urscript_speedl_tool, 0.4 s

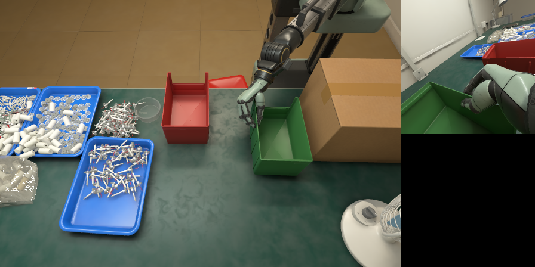R 166 655 427, 19 64 -74, -97 0 -25, 0, tips 17 40 124, 23 53 126, 4 50 124, -12 49 120. Camera 759, -1 86 51, 100 1 0

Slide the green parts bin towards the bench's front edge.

speedl(in_tool([-0.061, -0.059, -0.070, 0.00, 0.00, 0.00]), a=5)
rq_move(255)
set_thumb([-0.003, -0.002, 0.000])
set_index([0.000, 0.000, 0.000])
set_middle([0.000, 0.000, 0.000])
set_ring([0.000, 0.000, 0.000])
